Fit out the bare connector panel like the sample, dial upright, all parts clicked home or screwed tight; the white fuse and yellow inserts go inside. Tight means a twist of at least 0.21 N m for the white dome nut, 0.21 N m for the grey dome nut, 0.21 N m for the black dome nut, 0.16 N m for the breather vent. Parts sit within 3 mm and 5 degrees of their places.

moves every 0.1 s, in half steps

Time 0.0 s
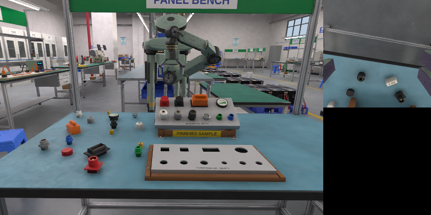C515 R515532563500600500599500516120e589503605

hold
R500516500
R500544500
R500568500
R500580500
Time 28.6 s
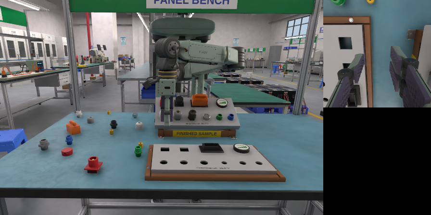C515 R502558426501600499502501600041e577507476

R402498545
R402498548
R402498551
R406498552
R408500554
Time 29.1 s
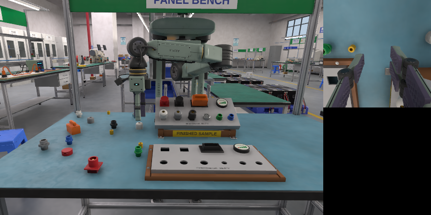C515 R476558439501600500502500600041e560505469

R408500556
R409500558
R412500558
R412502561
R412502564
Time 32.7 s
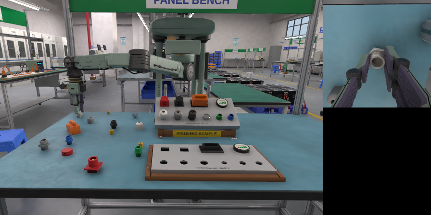C515 R389575512500600500502500600023e475509483

hold
hold
hold
hold
hold
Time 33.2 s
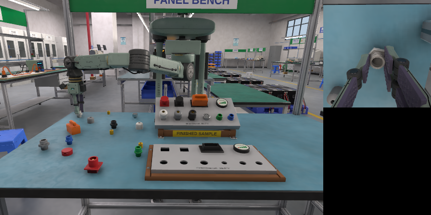C515 R389575512500600500502500600022e475509483

hold
hold
R506478495
R513458485500502500500
R532450461501504501500
R554458435500506500500
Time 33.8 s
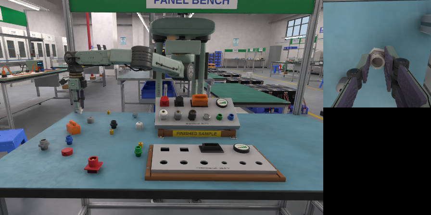C515 R393568508500600500504500600022e479506480

R568468420501506499500
R572476419501506499500
R570484420501506499500
R571486417499506499500
R571490417499506499500
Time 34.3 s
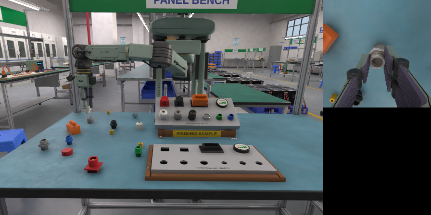C515 R412561486499600500510500600022e501502469

R572490416e577506474
R573494417501504499500
R572494416501506499500
R571496417499506499500
R573496415499506499500
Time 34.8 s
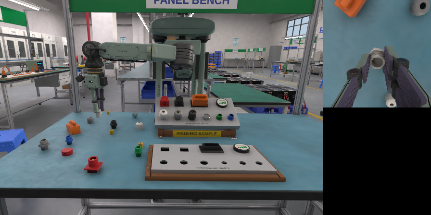C515 R432559464500600500514500599022e522504464

R572498419500506500500
R572498416500506500500
R571498417499506499500
R572500416499506499500
R573502415499506499500
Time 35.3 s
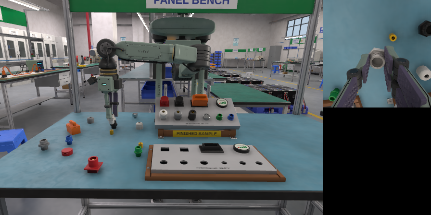C515 R452559441500600500520500598022e539505464

R572502416500506500500
R572502416500504500500
R572502419499504499500
R573504417499506499500
R571504417500506500500
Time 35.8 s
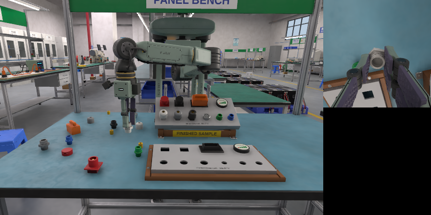C515 R472559419500600500525500597022e549508465

R572506416500506500500
R572508416497506500500
R569510419497506500500
R569510419499506499500
R565512423499504499500
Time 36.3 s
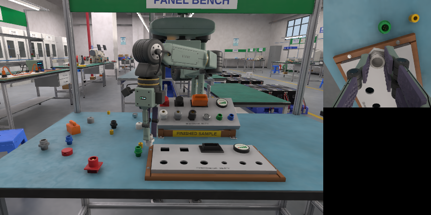C515 R492562397500600501531499595022e550511464

R557514432497504500500
R541516453
R521516472
R507510488
hold
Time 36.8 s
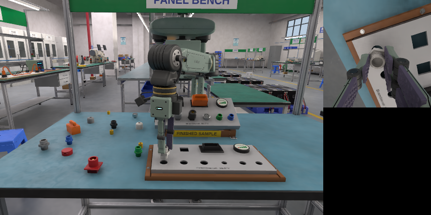C515 R501565385500600500533500595022e547513463

hold
hold
R497510500
R497520500
R499522501500502500500
